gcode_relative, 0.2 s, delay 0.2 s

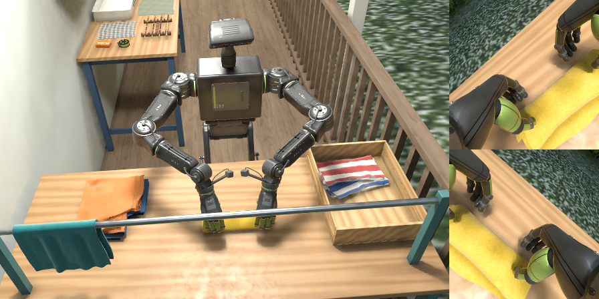R 584 -82 863, -19 10 -98, 97 20 -16, 42, tips 15 18 124, 21 75 125, 4 75 125, -12 75 122, -27 77 109. L 582 73 863, -19 -10 -98, -96 20 17, 42, tips 15 -18 125, 21 -75 125, 4 -75 125, -12 -75 122, -28 -77 109. Base. Camera 1586 -81 2119, -75 2 -66, 6 100 -3

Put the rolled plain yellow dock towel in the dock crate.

T1 G91 G1 X1.4 Y0.7 Z-3.6 A0.4 B1.0 C0.0 S33.6
T1 M100 (thumb) 0.0 -1.0 -0.4
T1 M100 (index) 0.0 0.5 -0.5
T1 M100 (middle) 0.0 -0.7 -0.5
T2 G91 G1 X1.5 Y-1.1 Z-3.2 A-0.1 B1.0 C0.1 S33.4
T2 M100 (thumb) 0.0 1.6 0.9
T2 M100 (index) 0.0 -0.8 0.5
T2 M100 (middle) 0.0 -0.3 0.5
